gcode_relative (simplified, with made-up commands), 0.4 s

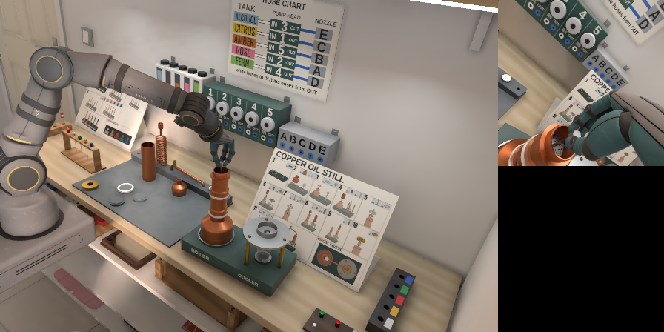R 459 -293 1068, 1 1 -100, 99 -17 1, 5, tips 13 29 104, 20 46 105, 5 48 105. Base. Camera -276 -867 1590, 73 48 -49, 59 -81 9

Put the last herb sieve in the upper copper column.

G91 G1 X0.7 Y-0.2 Z-7.9 A0.0 B0.0 C0.0 S0.0
